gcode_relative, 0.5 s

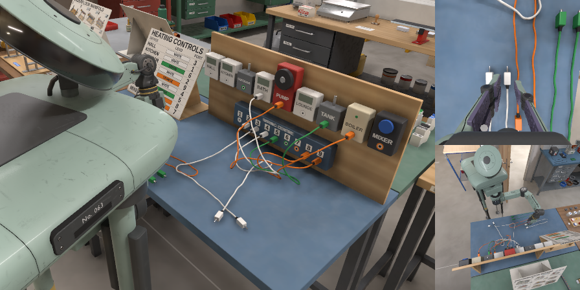R 679 191 894, -7 -25 -97, -97 25 0, 26. Base. Camera -258 -466 1558, 78 35 -52, 44 -90 5

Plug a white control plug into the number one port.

G91 G1 X-0.5 Y0.6 Z-18.8 A0.0 B0.0 C0.3 S26.1
